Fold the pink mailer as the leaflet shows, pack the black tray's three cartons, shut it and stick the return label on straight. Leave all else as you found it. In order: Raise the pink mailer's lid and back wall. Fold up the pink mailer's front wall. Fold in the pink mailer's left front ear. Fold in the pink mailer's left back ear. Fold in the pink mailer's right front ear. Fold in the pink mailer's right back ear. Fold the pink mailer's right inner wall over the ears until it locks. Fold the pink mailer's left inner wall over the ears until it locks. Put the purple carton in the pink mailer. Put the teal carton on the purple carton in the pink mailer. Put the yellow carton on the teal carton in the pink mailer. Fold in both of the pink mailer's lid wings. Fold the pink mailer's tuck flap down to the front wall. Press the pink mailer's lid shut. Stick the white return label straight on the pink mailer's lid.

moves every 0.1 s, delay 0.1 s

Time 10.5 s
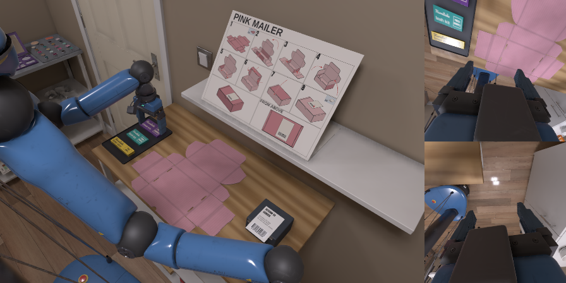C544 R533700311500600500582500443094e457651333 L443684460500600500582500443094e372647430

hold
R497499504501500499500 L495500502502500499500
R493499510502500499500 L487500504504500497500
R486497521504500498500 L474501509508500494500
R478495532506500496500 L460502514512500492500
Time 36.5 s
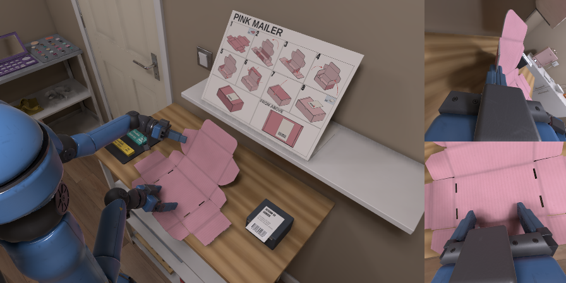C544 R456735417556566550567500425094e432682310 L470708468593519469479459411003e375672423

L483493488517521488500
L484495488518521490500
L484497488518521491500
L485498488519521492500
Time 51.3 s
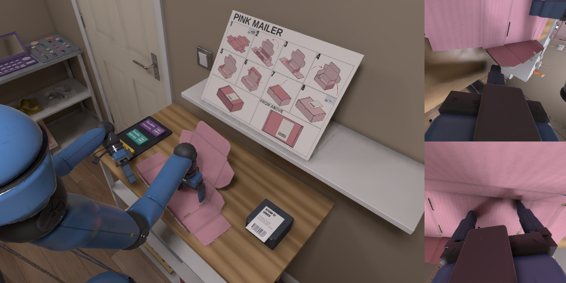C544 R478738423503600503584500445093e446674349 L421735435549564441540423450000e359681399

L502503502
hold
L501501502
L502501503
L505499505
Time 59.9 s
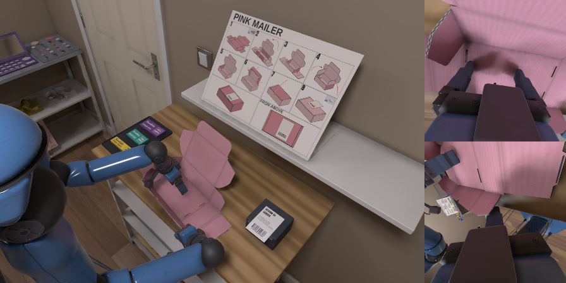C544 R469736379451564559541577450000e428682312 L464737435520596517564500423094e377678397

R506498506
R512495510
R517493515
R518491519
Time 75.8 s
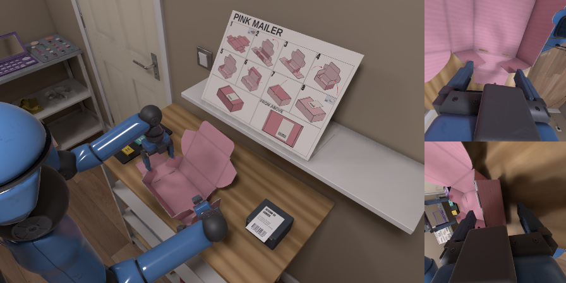C544 R490726396483571568547567442094e432682314 L447720447501600500423500436094e381676405

L499511500
L500507499500500500481
L500508499
R500500502501500501500 L500508499500500500479
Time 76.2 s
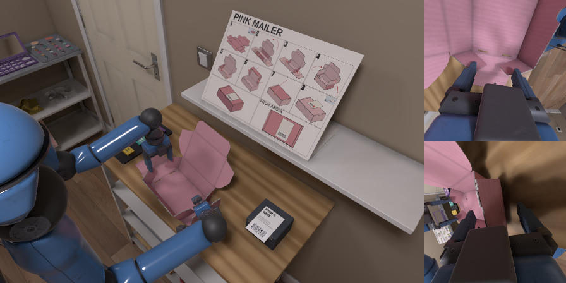C544 R490725396483571568547567443094e432682314 L447722447500600500423500436073e380676405

R493496509505501503500 L500508499
R488491515509502504500 L499508499500500500489
R489488512510502506500 L499509499
R494486507509501507500 L499509499499500500491
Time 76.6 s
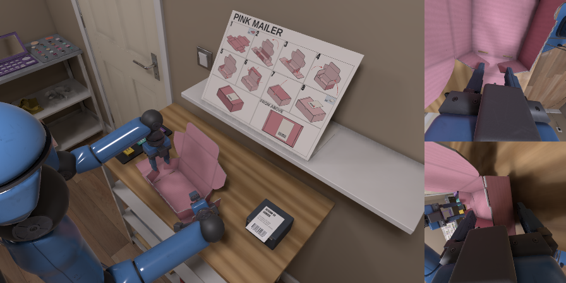C544 R486722401480562576542576449094e431682313 L447724447500600500423500436047e380676405

R497487506509500507500 L499512498
R496489507509500508500 L500512499
R494492509509500508500 L499511498
R494495510509500508500
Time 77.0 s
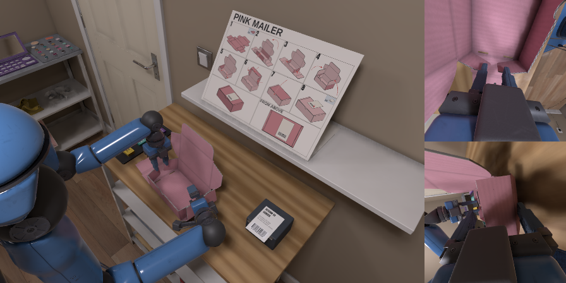C544 R484717403474548584532586460094e431682313 L447725447501600500423501436035e380676405

R494497509509500508500
R495499508509500507476
R497500505506500505500
hold
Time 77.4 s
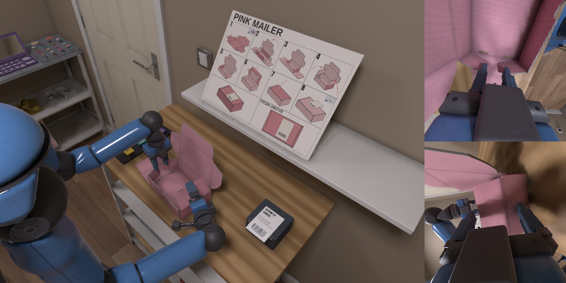C544 R482716406470536589524593471088e432682314 L447725447501600500423501436035e380676405

hold
R500501502
hold
R500502502499500500478
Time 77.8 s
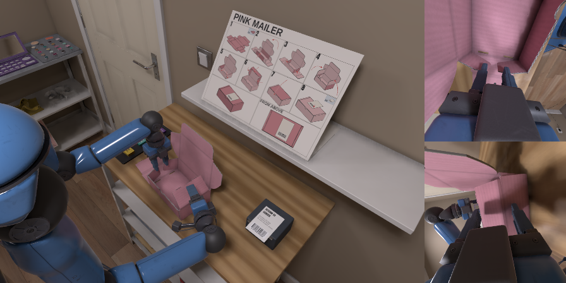C544 R482716406470535589524593471070e432682314 L447725447501600501423501436035e380676405

R501506500496500496500
R501510500491500493500
R500509502486500489500
R499505503483500485500
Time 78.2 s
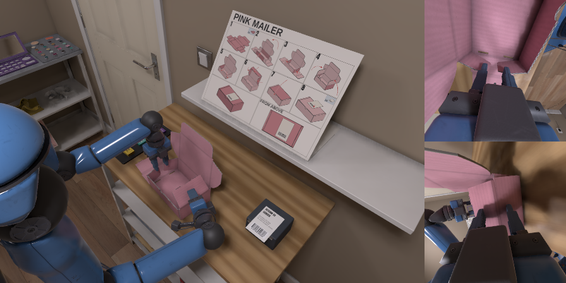C544 R482719405475550583533585459048e431682313 L447725447501600501423501436035e380676405

R498503504481500484500
R498503504481500484500
R499504504481500484500
R501504505482501483500
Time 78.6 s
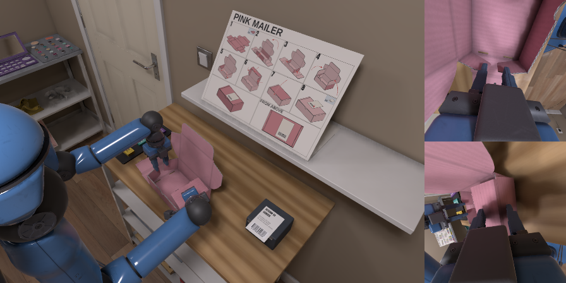C544 R481721407490576565551559438048e430682313 L447725447501600501423501436035e380676405

R502505505483502482500
R502506504485502482496
R503506503488502482500
R504506503491502482500
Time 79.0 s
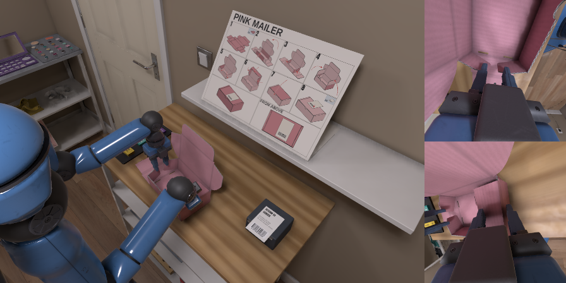C544 R482723408515588546561528426049e432682314 L447725447501600500423501436035e380676405

R505507503493502483500
R505508504495502485500
R506510504496501485496
R507511503497500486492
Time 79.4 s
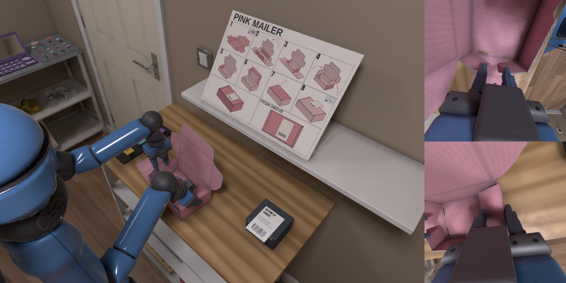C544 R483725409538585538564506423041e431682314 L447725447501600500423501436035e380676405

R507513503500500489500
R507514503504500492497
R506514503505500493500
R505514502503500494490
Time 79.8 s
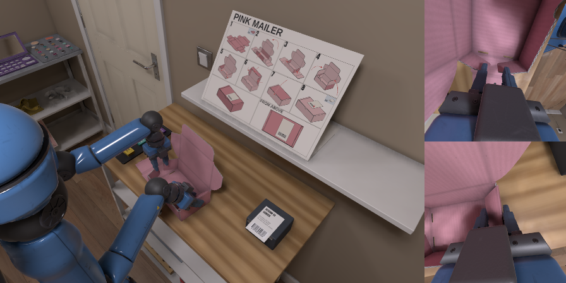C544 R486730410550576541564499423036e431682311 L447725447501600501423501436035e380676405

R505512499499500496500 L499510498499500501500
R504509499497500497490
R504506498496500498490
R504505498
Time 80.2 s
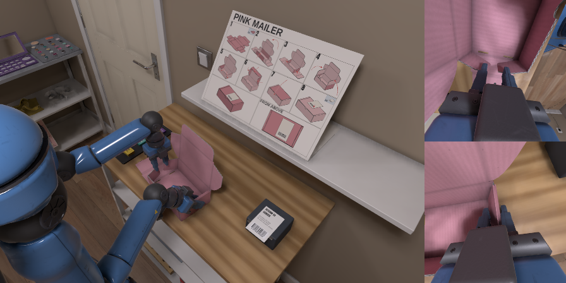C544 R487732409553574540564495424025e430682311 L447725447500600501423501436035e380676405

R504509498
R505515499499501500500
R505519499500501501495
R504519499500501502500
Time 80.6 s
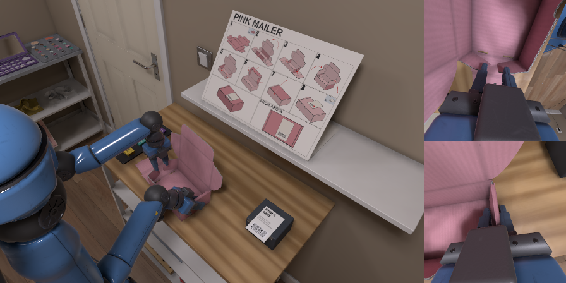C544 R487733409553574541564497423023e430682311 L447725447501600501423501436036e380676405

R505519499500500501490
R505518499501500500500
R505515500502500500490
R504513500503499501491
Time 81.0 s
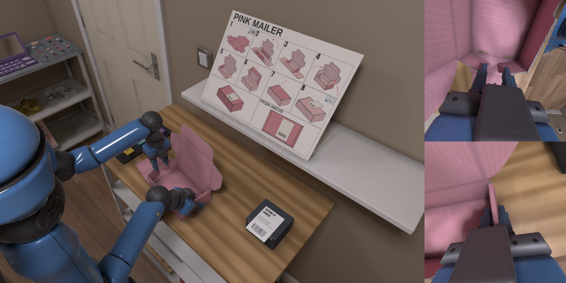C544 R488734409551576541563500423017e430682311 L447725447501600501423501436036e380676405

R504511500503499501491
R504510500503499500492
R503509500504499500492
R503507500505499501493
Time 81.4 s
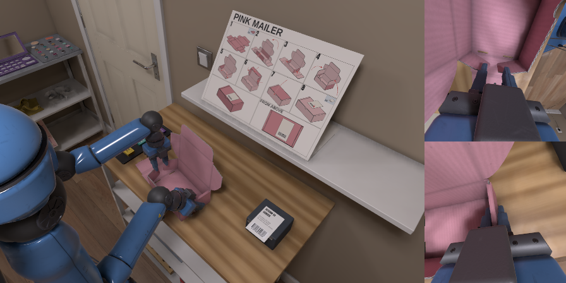C544 R488734409549576543563504422015e430682310 L447725447500600500423501436036e380676405

R503507500504499501493
hold
hold
hold
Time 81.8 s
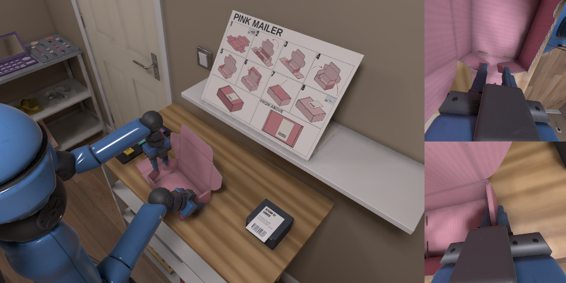C544 R488734409548576544563506423014e430682310 L447725447500600500423500436036e380676405

hold
hold
R503513501500499498500
R504517501498499496510
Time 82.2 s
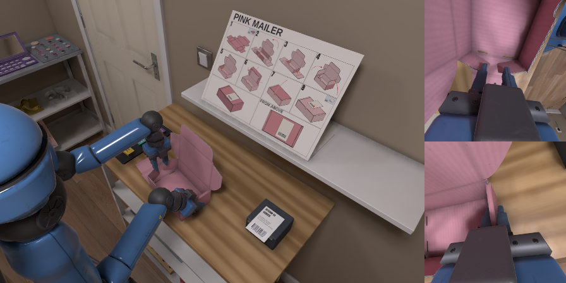C544 R488734409549576544563504423014e430682310 L447725447500600501423501436035e380676405

R504520501499499497503
R504522501499500498500
hold
hold
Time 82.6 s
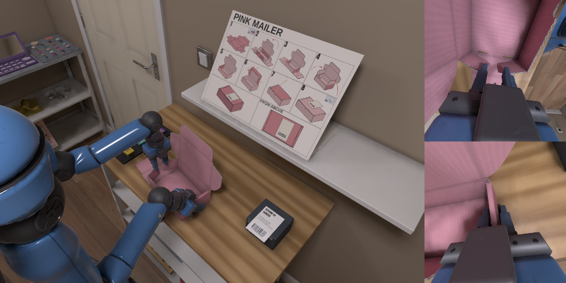C544 R487735409548577542565501424018e430682311 L447725447500600501423501436035e381676405

hold
hold
hold
R506512501499502494500
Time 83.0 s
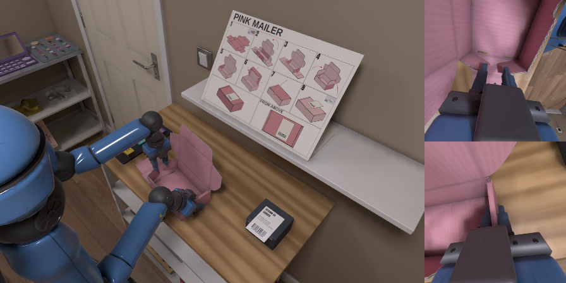C544 R487735409547577542565501424017e430682311 L447725447500600501423501436035e381676405

R505508501498502492491
R505509502501502494483
R504511502504502498500
R504510502504502499500
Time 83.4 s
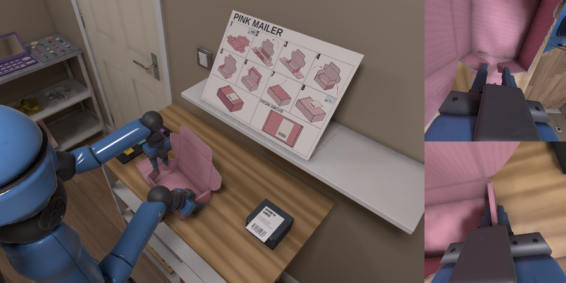C544 R488735408549577541565499424013e430682311 L447725447500600501423500436035e381676405

R503509502504501499500
R503508502505501500500
R503507502505500500500
R503505501505500500500
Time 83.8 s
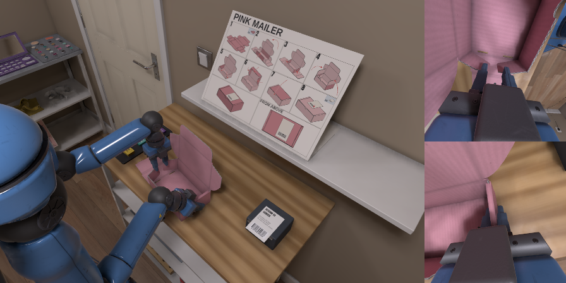C544 R488735408549577542564502423013e430682310 L447725447500600500423500436035e380676405

R503504501506500501500
R502503501507500501500
R502502501507499501500
R502502501506499501500
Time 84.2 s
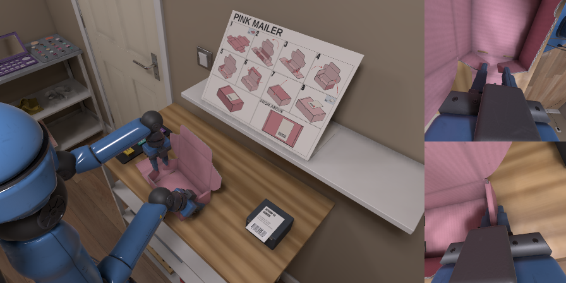C544 R488735409547576544563505422014e430682310 L447725447500600500423500436036e380676405

hold
hold
R503507502
R504512503
R505516503
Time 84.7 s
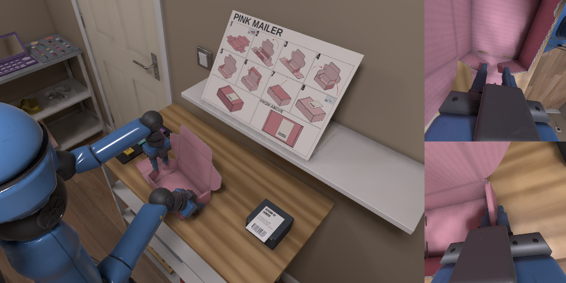C544 R488735409547576544563506422014e430682310 L447725447500600500423500436035e380676405

R505520503
R505521502
R505521502504499500510
R505521502502499499500
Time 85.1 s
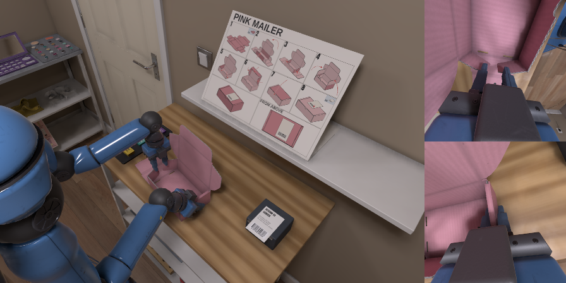C544 R488735409547576545563506423015e430682310 L447725447501600501423501436035e380676405

R505521502501499497500
R506519502
hold
R507519502502500497492
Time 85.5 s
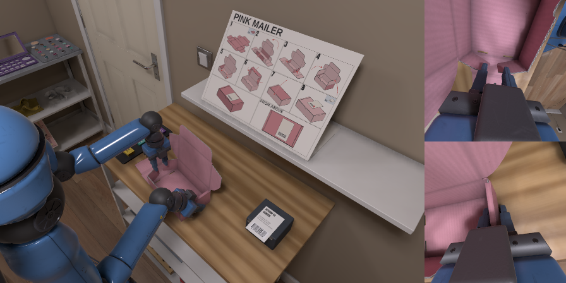C544 R487735409546577544564506424025e430682311 L447725447500600501423501436035e380676405

hold
hold
hold
hold
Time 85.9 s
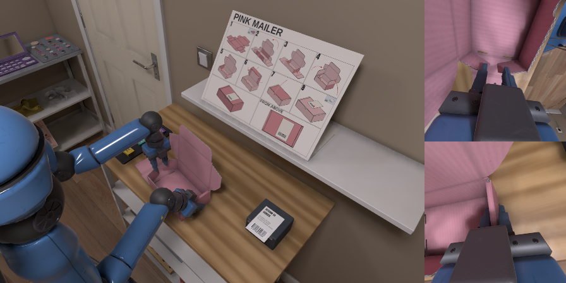C544 R487736409545577544565506424018e430682311 L447725447500600501423501436035e380676405

hold
R506512502501501494482
R506507501499501492500
R504504502499500492500
R504501503498501492500
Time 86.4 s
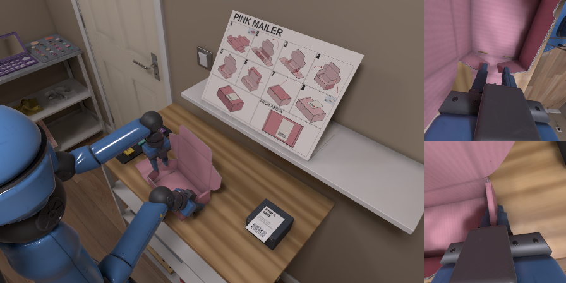C544 R488736408548578541565500424013e430682311 L447725447500600500423500436035e380676405

R503500503499501492500
R503500504499501492500
hold
R503501503500502493500
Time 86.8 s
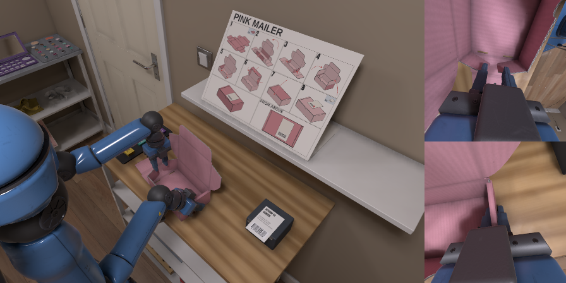C544 R488735408550577539566495425014e431682312 L447725447499600500423500436034e380676405

R502502503
hold
L501510499499500499497
R503505504501502495500 L500511498
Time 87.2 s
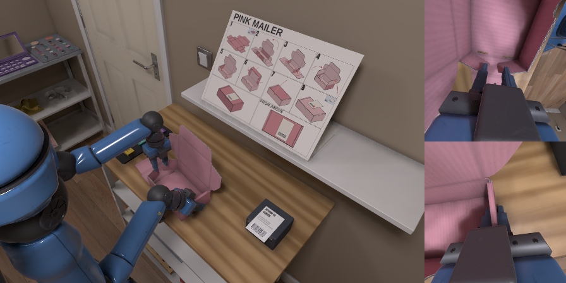C544 R488735408550577539566495425014e431682312 L447725447499600501423500436034e380676405

R503509505 L499513498
R504513505502501496500
R504516505
R504518504502501497500
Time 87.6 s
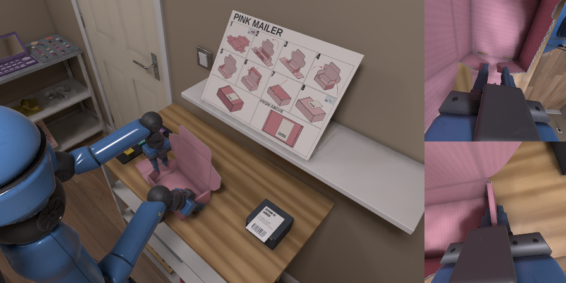C544 R488735408550577540565496424014e431682312 L447725446501600501423501436030e380676405

R504519504
R504520504501500497500
hold
hold
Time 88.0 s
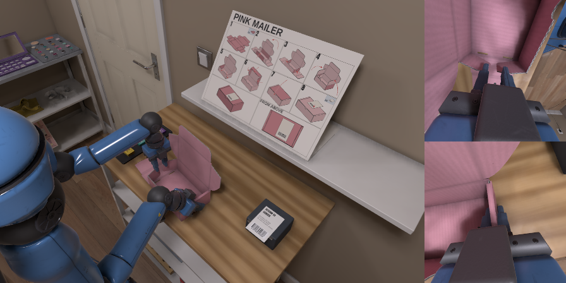C544 R488735408550576541565498424013e431682312 L447725446501600501423502436030e380676405

hold
hold
R504517504501500497500 L498500501
R504514504 L496489504499499501511
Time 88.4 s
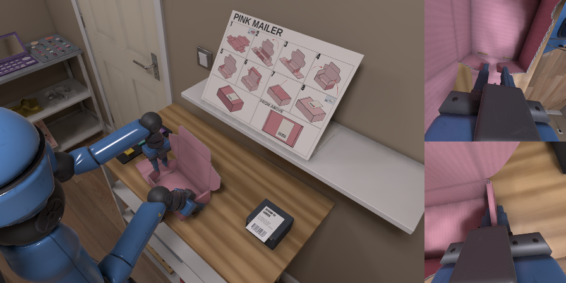C544 R488735409550576541565498424013e431682311 L447725446501600501423501436029e380677405

R504511502502502498500 L490487515
R503508502 L483493524
L484505523
L488515516
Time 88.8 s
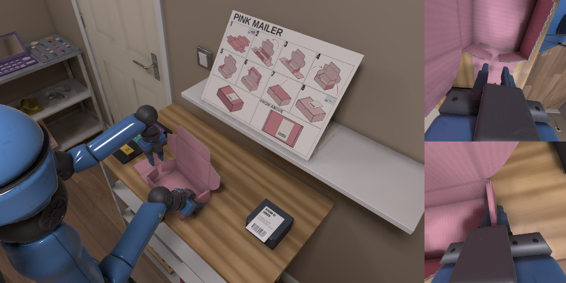C544 R488735409549576542566499425013e430682311 L441721453501600500424501435031e377677406

L496521507
L504522498
L511516490
L516507483
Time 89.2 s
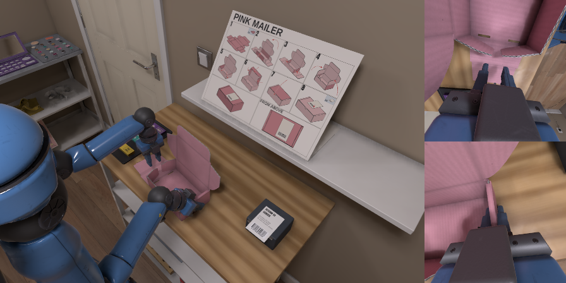C544 R488735409549577542566499425013e430682311 L440729454500600500424500435040e377677406

R504508501 L519501480
L520500480
L518501481
L516501484499500500521
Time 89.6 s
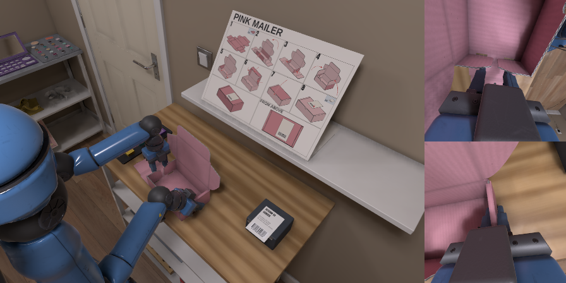C544 R488735409549577542566499425013e430682311 L448730445500600500424500435041e380677404

L513501488
L509501492499500500540
L507501494500500500540
L507501495500500500540
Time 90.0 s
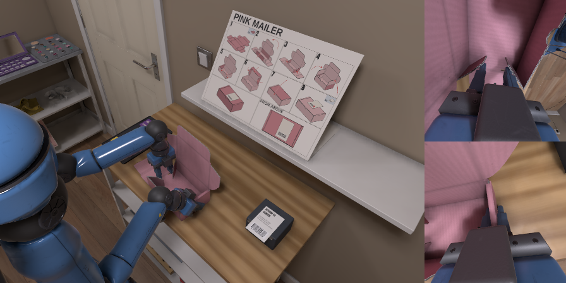C544 R488735409549577542566499425013e430682311 L452729439500600500424500435048e382676403

L504501497499500500537
L502501500
hold
hold
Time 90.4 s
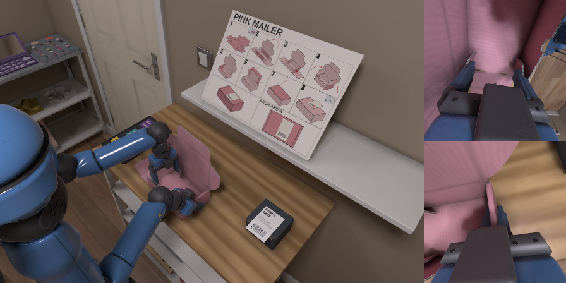C544 R488735409549577542566499425013e430682311 L453729438500600499424500435092e382676403

hold
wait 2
L501500501500500500490
L500494503500500500490
L498487505500500500490
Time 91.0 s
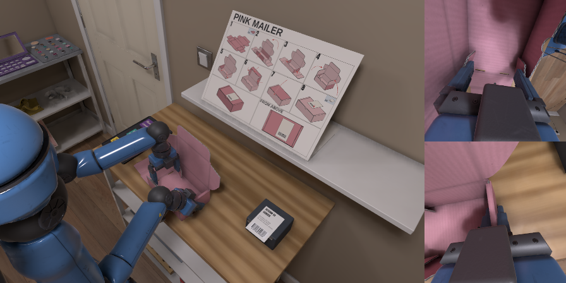C544 R488735409549577542566499425013e430682311 L453728438500600500424500435092e382676403

L496479507
L494475508500499500500
L494482509501495499478
L493492510502490497500
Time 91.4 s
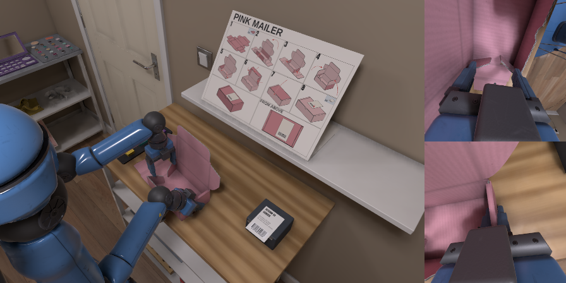C544 R488735409549577542566499425013e430682311 L450719441502600501426502433082e381676403

L487495513503482494500
L482493518504474491500
L480495520503469490500
L479498521501467492500
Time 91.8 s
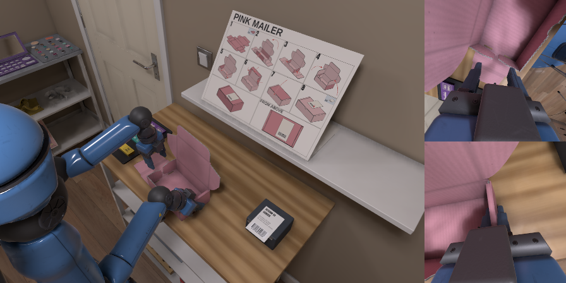C544 R488735409549577542566499425013e430682311 L443716448513599508456513411060e372679400

L481504520497467495500
L484510519494466497500
L485513519492466498500
L486514518491466499500
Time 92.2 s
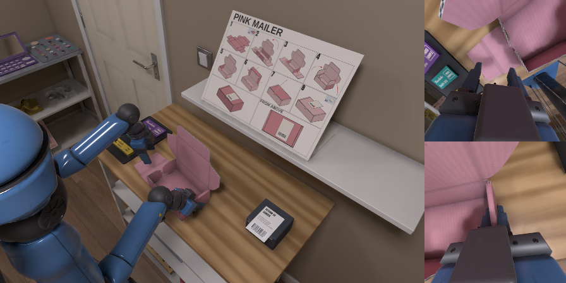C544 R488735409549577542566499425013e430682311 L434719456514599508507507401060e368680401

L489517518490466501500
L492521518490468502500
L496526516491472503500
L499528513493477504500
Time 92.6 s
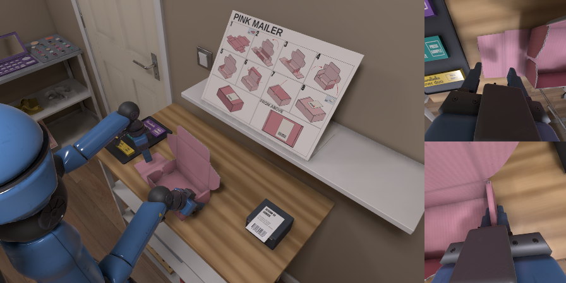C544 R488735409549577542566499425013e430682311 L430728463510599499553494415060e371678406

L500524508496486503500
L501517504498494501500
L501509502
hold
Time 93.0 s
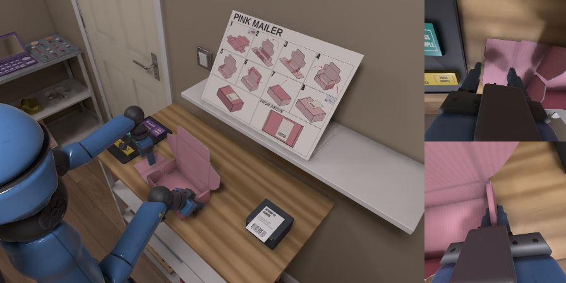C544 R488735409549577542566499425013e430682311 L430735465508600496564492424060e372678409

L501501501500500500500
hold
L501502501
L499505500500499500500
L497507499500498500500
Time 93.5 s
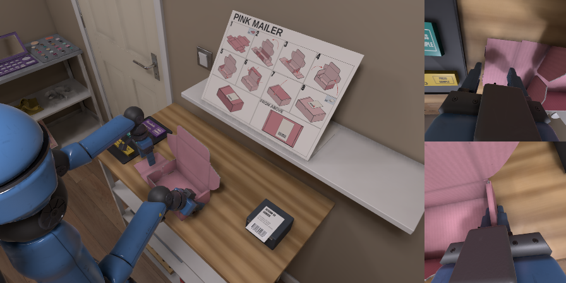C544 R488735409549577542566499425013e430682311 L430736465508600496565492424060e372678408

L498507500
L501506500
L504504498
L506503496
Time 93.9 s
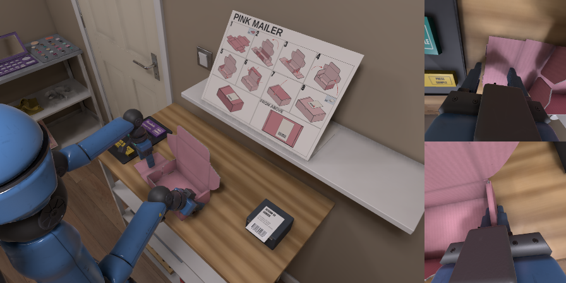C544 R488735409549577542566499425013e430682311 L429738464508600497566492425060e371678408

L507503494
L508503493
L506502495499500500500
hold
